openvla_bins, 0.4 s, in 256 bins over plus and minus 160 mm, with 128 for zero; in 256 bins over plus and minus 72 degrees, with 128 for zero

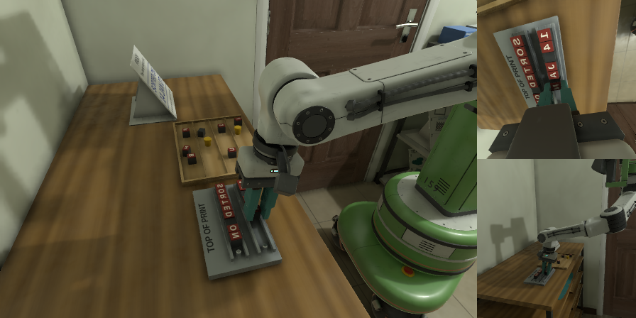R 33 91 496, -16 82 55, 95 -1 30, 19. Base. Camera 412, 0 -81 -59

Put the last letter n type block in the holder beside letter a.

129 129 130 129 130 126 35 128 128 128
